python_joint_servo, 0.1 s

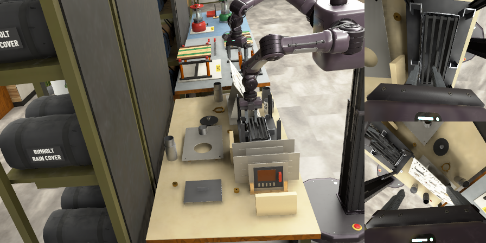R joints 130 49 -132 101 -76 23 87, 490 -301 390, 0 0 -100, 74 -67 0, 110. L joints 93 5 -126 85 -56 5 80, 453 20 156, 0 4 -100, -100 1 0, 33. Torso joints 840. Base. Camera 578 1607 1061, 13 -87 -48, -99 -7 -14
right.servo_j([2.276, 0.854, -2.303, 1.757, -1.327, 0.399, 1.517])
right.gripper.move(0.110)
left.servo_j([1.622, 0.082, -2.204, 1.485, -0.981, 0.091, 1.403])
left.gripper.move(0.033)
torso.move(0.840)
base.move(0.000, 0.000, 0.000)

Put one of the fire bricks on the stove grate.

left.servo_j([1.622, 0.087, -2.244, 1.345, -0.996, 0.166, 1.278])
